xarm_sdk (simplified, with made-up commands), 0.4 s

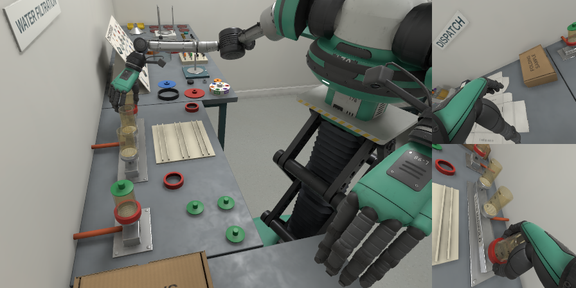R 465 -558 92, 6 -7 -100, 87 50 2, 53, tips 15 12 124, 21 80 125, 4 80 125, -12 75 122, -28 76 109. L 439 270 287, 1 0 -100, -100 0 -1, 96, tips 15 12 123, 21 -106 124, 4 -106 125, -13 -107 122, -28 -104 102. Camera 714 331 585, -48 -64 -60, -82 57 3
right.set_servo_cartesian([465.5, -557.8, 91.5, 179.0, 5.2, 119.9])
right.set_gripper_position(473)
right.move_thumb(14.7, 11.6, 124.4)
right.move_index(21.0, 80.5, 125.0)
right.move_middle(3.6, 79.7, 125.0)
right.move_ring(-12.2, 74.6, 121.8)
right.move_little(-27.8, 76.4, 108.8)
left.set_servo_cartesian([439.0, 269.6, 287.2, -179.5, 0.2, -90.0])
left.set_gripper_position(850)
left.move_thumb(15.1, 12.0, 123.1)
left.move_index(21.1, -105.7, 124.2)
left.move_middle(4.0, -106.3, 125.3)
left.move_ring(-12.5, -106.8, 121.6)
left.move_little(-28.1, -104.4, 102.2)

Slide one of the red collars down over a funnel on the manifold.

right.set_servo_cartesian([468.8, -555.4, 90.9, 178.5, 5.4, 69.6])
right.set_gripper_position(344)
right.move_thumb(16.4, 27.3, 122.6)
right.move_index(20.3, 72.0, 124.2)
right.move_middle(3.8, 75.1, 124.3)
right.move_ring(-12.2, 75.1, 121.7)
right.move_little(-27.8, 76.0, 108.8)
left.set_servo_cartesian([439.6, 269.8, 287.0, -179.5, 0.2, -90.0])
